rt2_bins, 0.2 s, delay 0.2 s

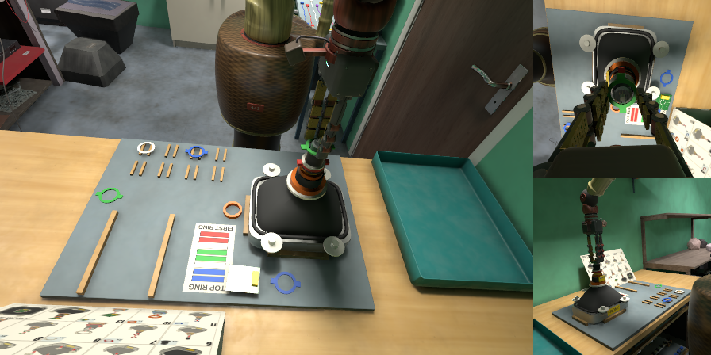R 619 178 1055, -1 0 -100, 97 25 -1, 42. Base. Camera 1040 96 1400, -66 -1 -75, -13 99 10

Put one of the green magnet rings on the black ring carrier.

0 128 128 126 128 128 128 189 128 128 128
